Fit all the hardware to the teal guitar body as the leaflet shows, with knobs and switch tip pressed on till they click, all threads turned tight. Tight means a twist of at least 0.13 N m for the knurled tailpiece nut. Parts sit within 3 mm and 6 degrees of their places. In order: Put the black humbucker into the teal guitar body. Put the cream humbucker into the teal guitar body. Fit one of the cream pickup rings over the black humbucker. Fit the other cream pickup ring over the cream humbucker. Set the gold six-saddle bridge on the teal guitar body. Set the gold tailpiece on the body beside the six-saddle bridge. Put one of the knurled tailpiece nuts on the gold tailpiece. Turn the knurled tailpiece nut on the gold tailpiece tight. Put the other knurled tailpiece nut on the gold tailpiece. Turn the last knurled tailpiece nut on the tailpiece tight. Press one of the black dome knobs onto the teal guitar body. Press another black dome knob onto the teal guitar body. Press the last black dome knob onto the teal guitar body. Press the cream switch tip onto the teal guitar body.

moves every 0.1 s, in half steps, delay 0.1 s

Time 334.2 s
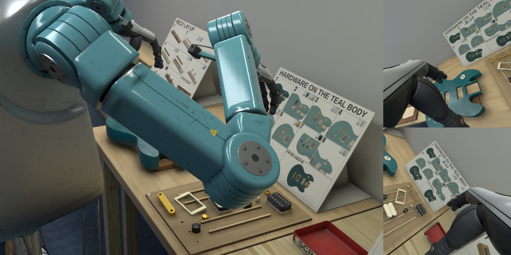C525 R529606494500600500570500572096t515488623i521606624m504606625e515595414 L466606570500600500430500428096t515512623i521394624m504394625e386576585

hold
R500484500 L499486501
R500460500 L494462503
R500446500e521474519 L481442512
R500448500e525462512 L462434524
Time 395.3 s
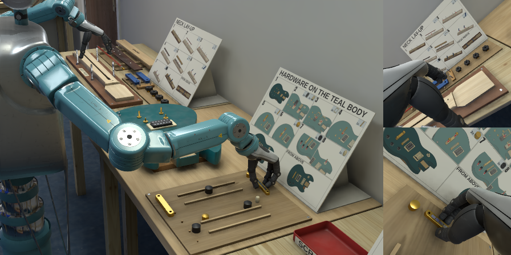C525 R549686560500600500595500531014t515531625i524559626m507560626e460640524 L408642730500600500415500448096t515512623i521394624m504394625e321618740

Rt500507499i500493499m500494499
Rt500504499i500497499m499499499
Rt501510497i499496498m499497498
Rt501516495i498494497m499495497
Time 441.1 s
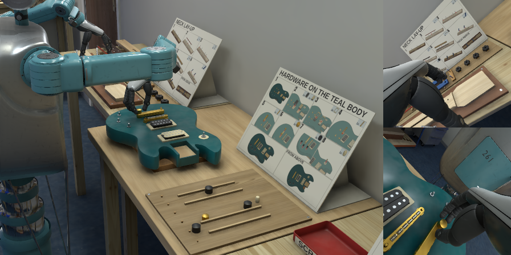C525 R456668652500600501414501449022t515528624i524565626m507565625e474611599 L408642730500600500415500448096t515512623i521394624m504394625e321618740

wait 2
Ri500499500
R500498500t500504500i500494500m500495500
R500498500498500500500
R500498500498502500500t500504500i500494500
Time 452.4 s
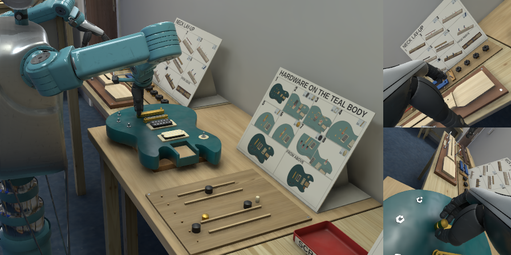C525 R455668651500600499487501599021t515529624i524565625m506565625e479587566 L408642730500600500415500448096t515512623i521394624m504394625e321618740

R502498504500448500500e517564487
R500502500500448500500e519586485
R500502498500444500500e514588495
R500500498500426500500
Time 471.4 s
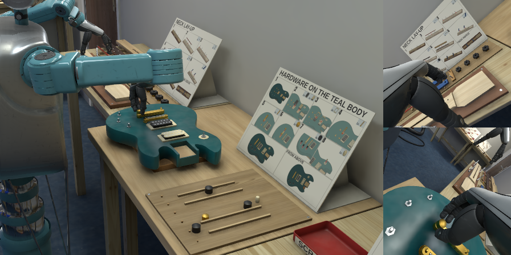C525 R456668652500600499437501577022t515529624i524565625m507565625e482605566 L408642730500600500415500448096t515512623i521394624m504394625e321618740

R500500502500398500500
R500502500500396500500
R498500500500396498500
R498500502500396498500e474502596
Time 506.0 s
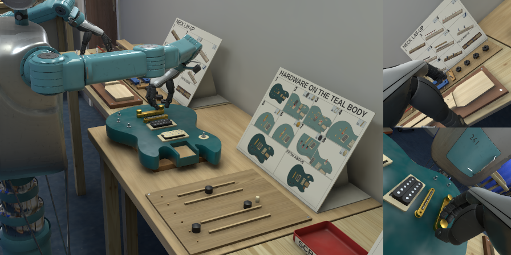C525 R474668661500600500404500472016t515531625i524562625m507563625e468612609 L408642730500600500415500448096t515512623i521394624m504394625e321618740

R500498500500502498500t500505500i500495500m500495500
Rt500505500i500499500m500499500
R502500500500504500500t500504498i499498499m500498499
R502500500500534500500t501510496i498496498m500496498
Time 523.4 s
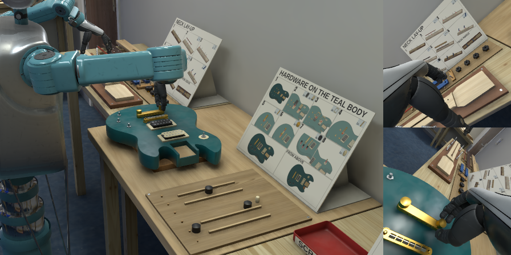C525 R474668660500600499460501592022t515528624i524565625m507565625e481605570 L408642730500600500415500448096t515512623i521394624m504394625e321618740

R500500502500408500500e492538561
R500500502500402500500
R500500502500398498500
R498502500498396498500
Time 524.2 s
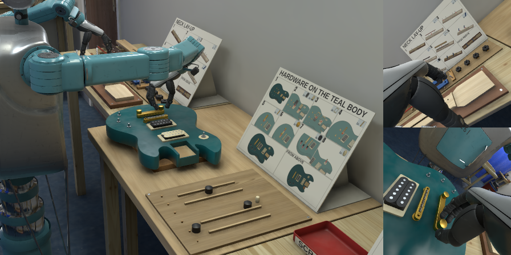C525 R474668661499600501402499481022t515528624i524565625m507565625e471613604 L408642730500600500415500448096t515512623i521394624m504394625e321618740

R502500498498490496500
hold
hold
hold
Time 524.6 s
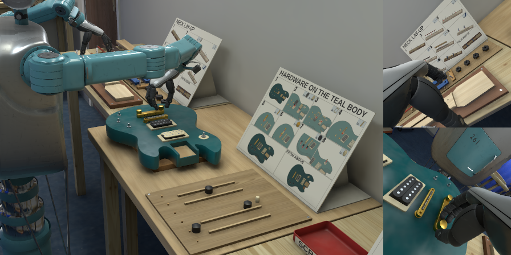C525 R474668661500600500404500472022t515528624i524565625m507565625e468612608 L408642730500600500415500448096t515512623i521394624m504394625e321618740

hold
hold
R500502500
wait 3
Rt501502500i500496500m500497500
Rt501504500i500495500m500495500
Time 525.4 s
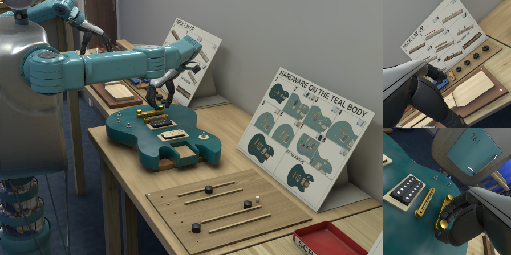C525 R474668661500600500404500472022t515528624i524565625m507565625e468613608 L408642730500600500415500448096t515512623i521394624m504394625e321618740

R500500502500502502500i500495500
Rt500503500i500494500m500495500
Rt500503500i500494500m500495500
R502500500500508500500i500500499m499500500
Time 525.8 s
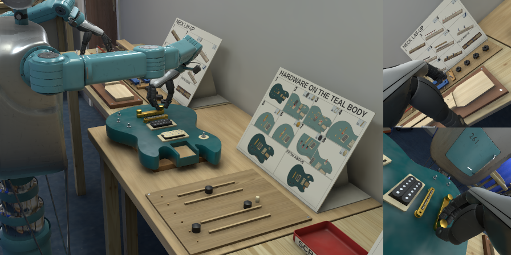C525 R474668661500600500404500473014t515532624i524560626m507561625e468613609 L408642730500600500415500448096t515512623i521394624m504394625e321618740

R502500500500542498500t500501500i499497499m500499499
R504502500500578498500t500506498i499495498m500496498e550496414
R502500498502598500500t501511496i498491497m500493497
R502500498502604502500t501512496i498491497e549492387
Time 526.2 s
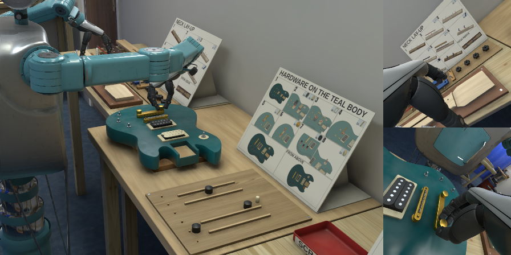C525 R474668661501600499401501511010t515534624i524559626m507559625e476612594 L408642730500600500415500448096t515512623i521394624m504394625e321618740

R502500500502606502500m499493497
R502498500502604500500
R502498500502602500500e516466415
R502498500502600500500e506436441
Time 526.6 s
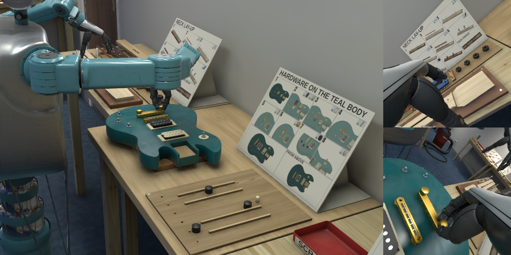C525 R474668660501600499435501576009t515534623i524558625m506558625e481608574 L408642730500600500415500448096t515512623i521394624m504394625e321618740

R502498500502586500500
R502498500504570500500e491426491
R502500500502562500500
R502500498500560502500e492464505
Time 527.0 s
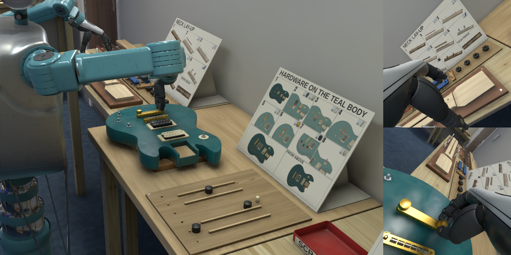C525 R474668660501600500489500599008t515534623i524558625m506558624e480593570 L408642730500600500415500448096t515512623i521394624m504394625e321618740

R500500498500560502500e503512492
R500500498500564500500
R502498500500570500500
R500498500500584498500
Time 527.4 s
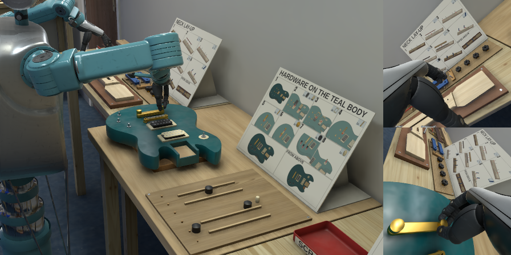C525 R474668660500600499534501594008t515535623i524558625m506558625e480595571 L408643730500600500415500448096t515512623i521394624m504394625e321619740

R500500500502598498500
R500500500502604500500e487510575
R500498500500604500500
R500498500500604500500e472508590
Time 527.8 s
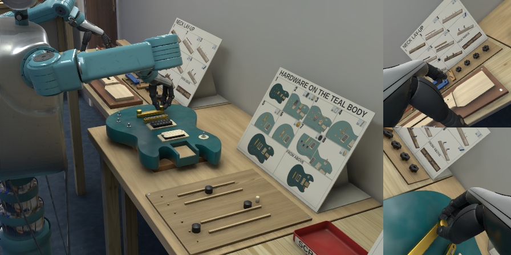C525 R474668660500600500587500549008t515534623i524558625m506558625e478598585 L408642730500600500415500448096t515512623i521394624m504394625e321619740

R500498500500592500500
R500498500500554498500
hold
hold
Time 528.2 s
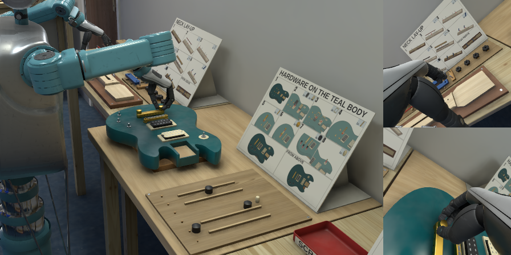C525 R474668661500600500600500499008t515534623i524557625m506558625e475599596 L408643730500600500415500448096t515512623i521394624m504394625e321618740

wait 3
R500496500
hold
hold
Rt501507498i499495499m500497499
Rt500502500i500499500m500499500
Rt500499500i500501500m500501500
R500498498500492500500t500499500i500502500m500501500
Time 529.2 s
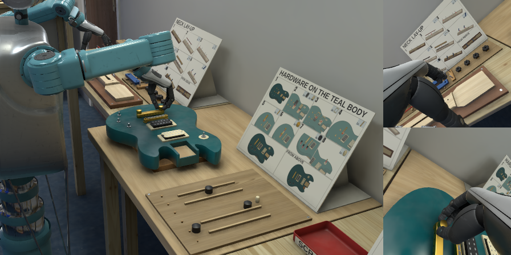C525 R474668661501600500600499499011t514533624i524558626m506558625e475599596 L408642730500600500415500448096t515512623i521394624m504394625e321618740

R500498498498458502500t500498499i500502499m500502499
R502500498498420502500t500498500i500502500m500503500e524484434
R502500498500402500500t500496500i500503500m500504500
R500500498500396500500m500503500e522492412
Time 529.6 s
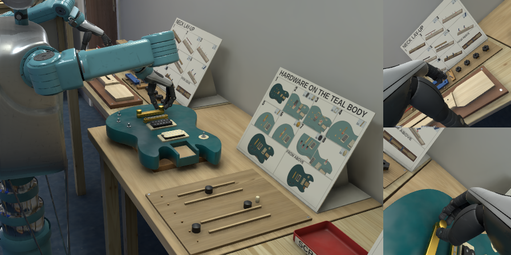C525 R474668660500600499589500546016t514530624i524561626m506562625e478597584 L408642730500600500415500448096t515512623i521394624m504394625e321618740

R500500500500396500500t500499500i500504500m500503500
R500500500500398502500t501500500e509492431
R500502498500412502500
R500500500502426502500i500501500e498474474
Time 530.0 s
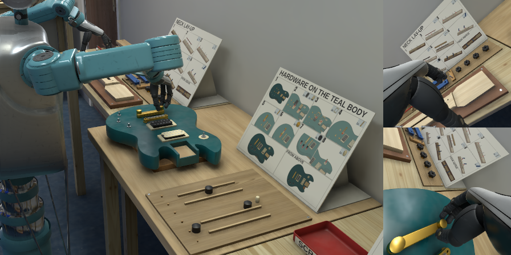C525 R474668660500600499543501590021t515529624i524564626m506564625e480596572 L408642730500600500415500448096t515512623i521394624m504394625e321618740

R500502500500434502500t500500501
R502498502500438500500
R502498502500438500500m501501500e508540493
R502500500500438500500
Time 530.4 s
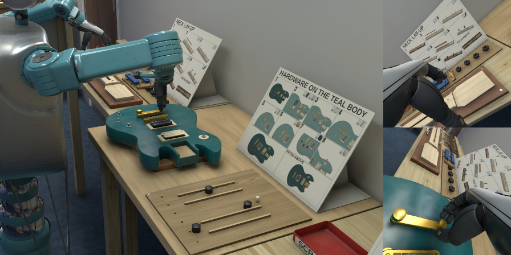C525 R474668660501600499496501600022t515528625i524565626m506565625e480593569 L408642730500600500415500448096t515512623i521394624m504394625e321618740

R502502498500432500500
R500502500500422500500
R498502502500412502500
R500500502500404500500
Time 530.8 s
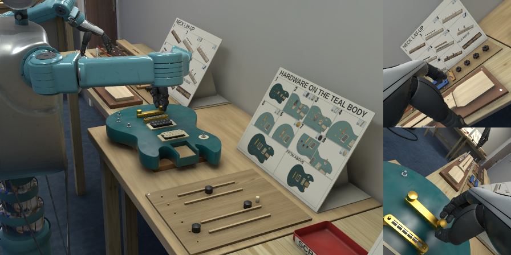C525 R474668660500600500439500579022t515529625i524565626m507566625e481609574 L408642730500600500415500448096t515512623i521394624m504394625e321618740

R500500502500398500500
R500500502500396500500e469512606
R498502502500396498500
R500500502500396496500
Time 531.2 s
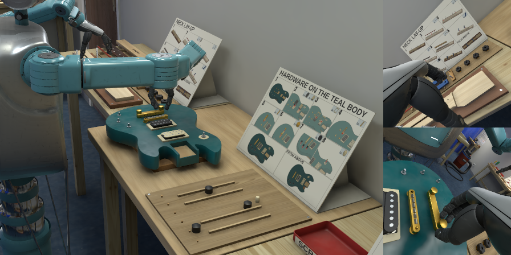C525 R474668661499600501401499517022t515529625i524565626m507566625e476613595 L408642730500600500415500448096t515512623i521394624m504394625e321618740

R500500500498404498500
R500498500498442498500
R500498500498480496500
hold
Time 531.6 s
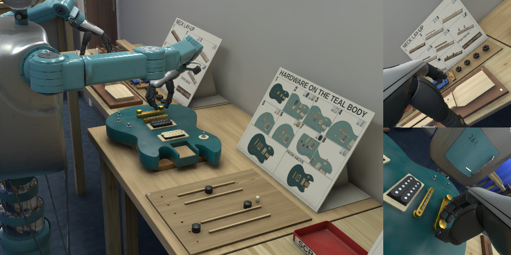C525 R474668661498600501404499472022t515529625i524565626m507566625e468613608 L408642730500600500415500448096t515512623i521394624m504394625e321618740

hold
hold
hold
R502502500
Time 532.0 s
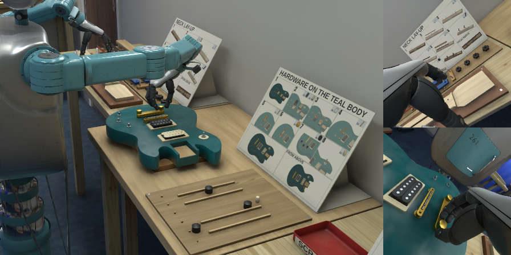C525 R474668661500600500404500472022t515529625i524565626m507566625e468613609 L408642730500600500415500448096t515512623i521394624m504394625e321618740

R502504502
hold
hold
hold
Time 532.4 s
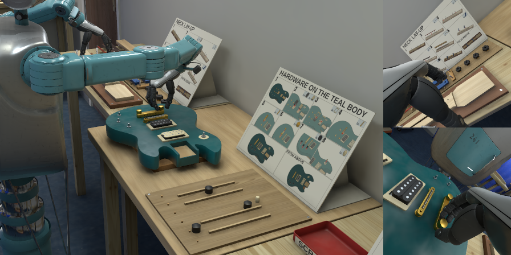C525 R474668661500600500404500472022t515529625i524565626m507566625e468613609 L408642730500600500415500448096t515512623i521394624m504394625e321618740

R498498498t500505500i500496500m500497500
Rt500506500i500494500m500495500
Rt500506500
Ri500494500m500495500
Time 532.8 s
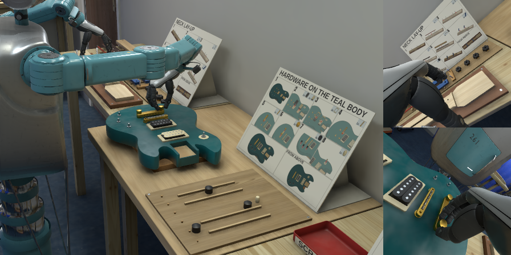C525 R474668661500600500404500472013t515533625i524560626m507562625e468613609 L408642730500600500415500448096t515512623i521394624m504394625e321618740

Rt500500499m500495500
R500500498500508500500t500504499i499498499m500499500
R500502498500542498500t501511497i499496498m499498498e531494456
R502502500500578500500t502517495i498494497m499496497
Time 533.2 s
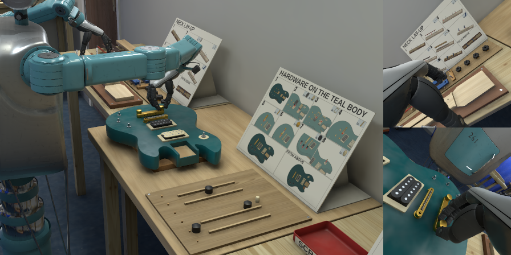C525 R474668661501600500401501485011t515533625i524559626m507560625e471613605 L408643730500600500415500448096t515512623i521394624m504394625e321618740

R502500498500598500500t502517494i498493497m499494497
R500500498502604502500t503515495e547494387
R498500498502604502500i498492498
R498500500502604502500t503513496
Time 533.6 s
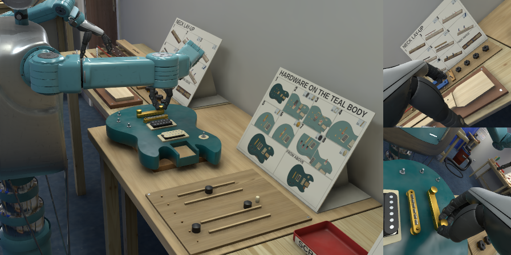C525 R474668660501600499416501555008t514536624i524559625m506560625e480611582 L408642730500600500415500448096t515512623i521394624m504394625e321618740

R500500500502602500500e516466415
R500498500502598500500e508440437
R500500500502586502500e500430464
R500500500502570502500
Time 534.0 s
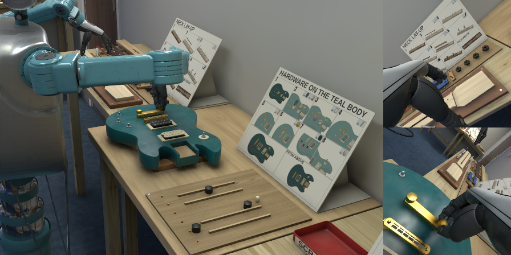C525 R474668660501600499472501596008t514536624i524558626m506559624e481601569 L408642730500600500415500448096t515512623i521394624m504394625e321619740

R500500500502562502500
R500500500500562500500e494470502
R500500500500564500500e502510498
R500500500500568500500
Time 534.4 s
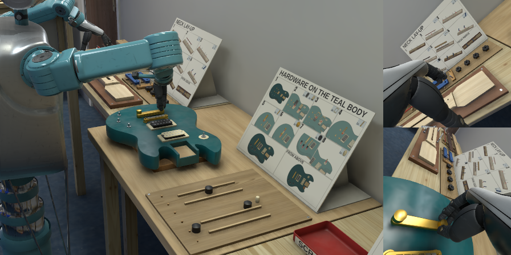C525 R474668660500600499517501599008t514536624i524559626m506560625e480595569 L408642730500600500415500448096t515512623i521394624m504394625e321618740

R500500500500576500500
R500500502500590500500
R500500502502600500500
R502500502502604500500e485506579
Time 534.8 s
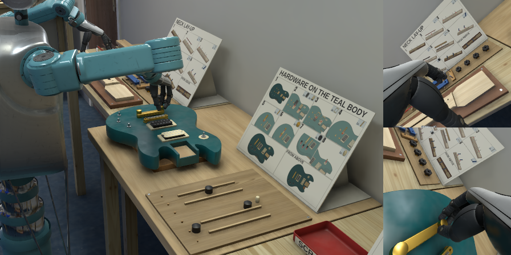C525 R473668660500600499565501576008t514536624i524559626m506560625e480597573 L408642730500600500415500448096t515512623i521394624m504394625e321619740

R502500502500604500500
R502500500500604498500
R500500500500584498500e475510570
R500500498498544500500
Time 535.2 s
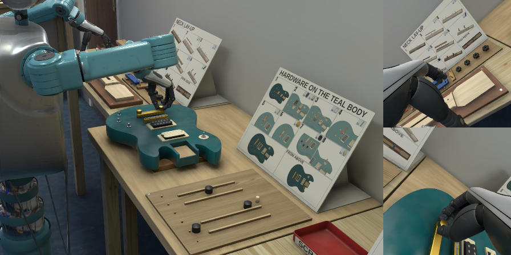C525 R473668661500600501600500505008t514536624i524558626m506559625e476600594 L408642730500600500415500448096t515512623i521394624m504394625e321619740

R502500498498514500500t504514496i498492497
hold
hold
R500500498500498500500t502508497i499495498m500498499
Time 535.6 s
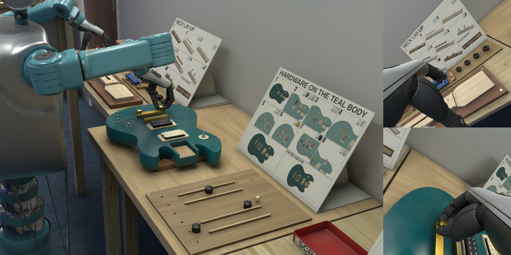C525 R473668661500600500600500499008t514535625i524558626m506559624e475600596 L408642730500600500415500448096t515512623i521394624m504394625e321618740

Rt500501500i500499500m500499500
Rt500499500i500501500m500501500
R502500498500492500500t500499500i500501500m500502500
R502500500500456500500t500498500i500502500m500503500
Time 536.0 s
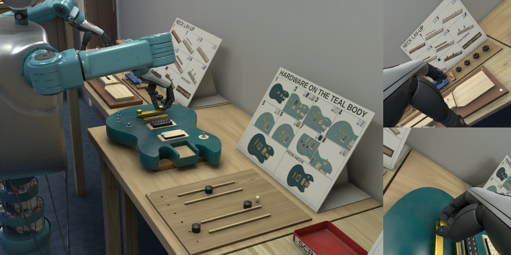C525 R474668660500600500600500501012t514533625i524560626m506560625e475600595 L408642730500600500415500448096t515512623i521394624m504394625e321618740

R502500500500420500500t500498500i500503500m500503500
R500500498498400502500t500495499i500506499m500505500e526484414
R500500498498396502500t500495499
R500500500500394500500t501497500i500503500m500502501
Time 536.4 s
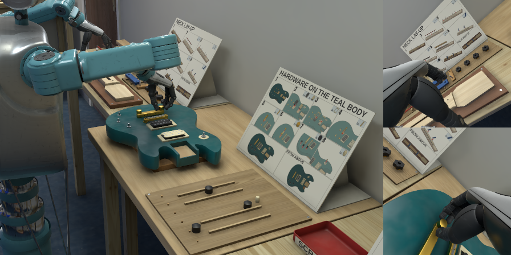C525 R474668660500600499578501562021t514529624i524565625m506565625e480598579 L408642730500600500415500448096t515512623i521394624m504394625e321618740

R500500498502398500500e509490429
R500500498502410502500m501500500
R500498500500422502500e498476476
R502498502500430500500
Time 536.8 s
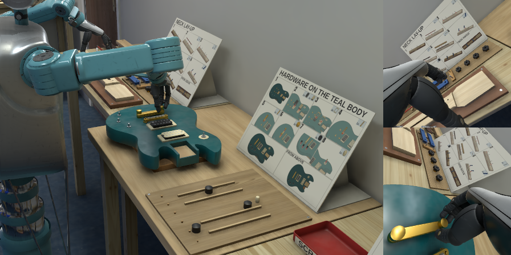C525 R474669660500600499523501597023t515528625i524566626m506566625e480595569 L408642730500600500415500448096t515512623i521394624m504394625e321618740

R502498502502436500500
R502500502502438500500e507544491
R502500500500436500500
R500500500500430502500
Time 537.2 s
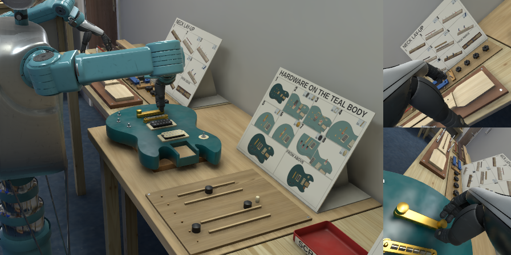C525 R474668660501600499477501597023t515528625i524566626m507566625e481601568 L408642730500600500415500448096t515512623i521394624m504394625e321619740

R500500502500420502500
R500502500500412500500
R500500500500404500500
R498500502500400498500e478518594
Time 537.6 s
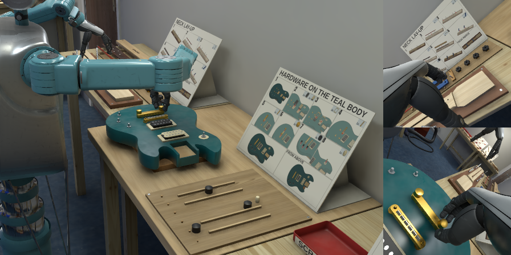C525 R474668660500600500430500572023t515528625i524566626m507566625e481610574 L408642730500600500415500448096t515512623i521394624m504394625e321619740

R498500504500396498500
R500500502500396498500
R500502502498396498500
R500500500498408498500e442490600
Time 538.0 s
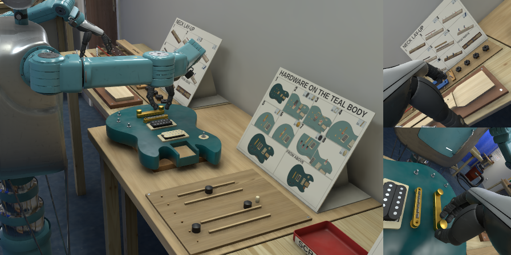C525 R474668661499600501400499504023t515528625i524566626m507566625e475614595 L408642730500600500415500448096t515512623i521394624m504394625e321618740

R498500500498446498500
R502498500
hold
hold
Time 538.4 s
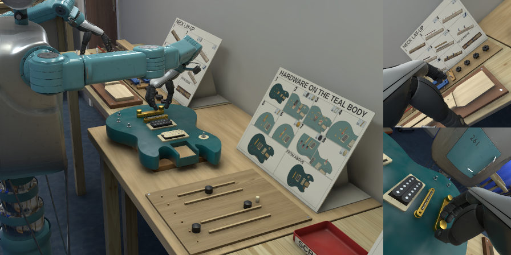C525 R474668660499600500404499471023t515528625i524566626m507566625e468613609 L408642730500600500415500448096t515512623i521394624m504394625e321618740

R502502502498500496500t500505500i500495500m500497501
Rt500506500i500494500m500495501
R502500502500500496500t500506500i500494500m500495500
R502500500500502498500t500506500i500493500m500494500
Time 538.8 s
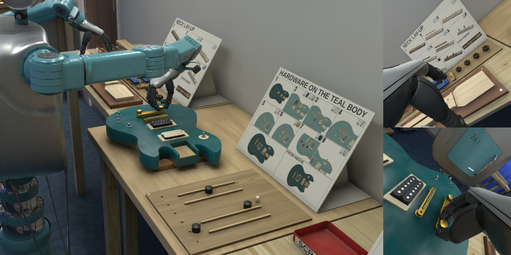C525 R474668661501600499404500471015t515532625i524561626m507562626e468613609 L408642730500600500415500448096t515512623i521394624m504394625e321618740

R500500500t500506499i500498499m500498499
R500500500500508500500t500503499i499497499m499497499
R502502500500542500500t501509497i498495498m499495497
R502502500502578500500t501514495i498492497m499492496
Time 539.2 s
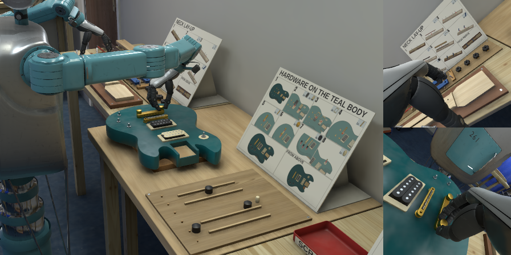C525 R474668661502600499401501484011t515534625i524560626m506561626e470613606 L408642731500600500415500448096t515512623i521394624m504394625e321618740

R502500498502598500500t502514495i498491497e557498396
R502500500502604500500
R502500500500606500500
R502500500502604502500e525480400
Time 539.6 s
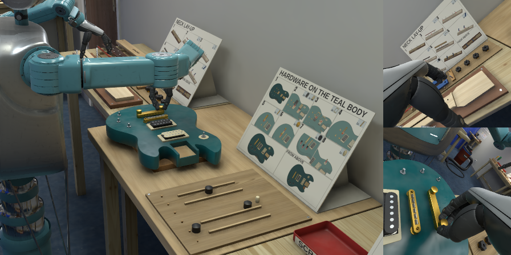C525 R474669660502600497416503555009t514536624i524559625m506560625e480612583 L408642730500600500415500448096t515512623i521394624m504394625e321618740

R502500500502602502500
R502500502502600500500e508446435
R502500502502588500500
R502498502502574500500e495430484
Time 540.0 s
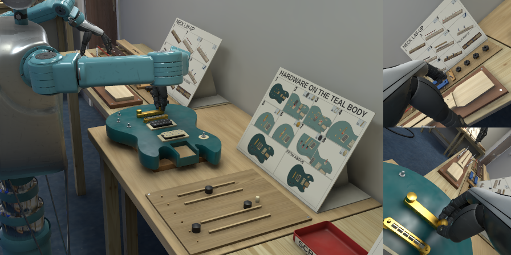C525 R474669660500600498472502596009t515535624i524559625m506559625e481602570 L408642730500600500415500448096t515512623i521394624m504394625e321618740

R502498500502566500500
R500500500502564500500e496470496
R500500500500566500500e504516494
R502500500500568500500
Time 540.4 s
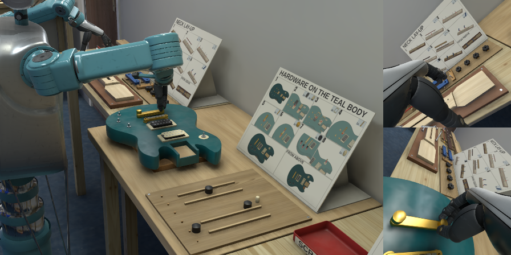C525 R474669660499600498520502598008t515536624i524559625m506559625e481596569 L408642730500600500415500448096t515512623i521394624m504394625e321619740

R502500502500578500500
R502500502500592500500
R502500502502602500500m500496498e490506565
R502498502502604498500
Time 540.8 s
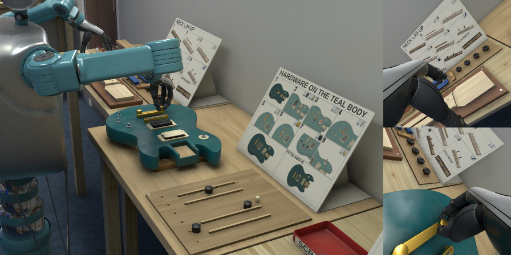C525 R474669660498600500575502567009t515535624i524558625m506559624e480599577 L408642730500600500415500448096t515512623i521394624m504394625e321619740

R502500502500604498500
R502500502500604500500e474510586
R502498500500578500500
R502498500498538500500
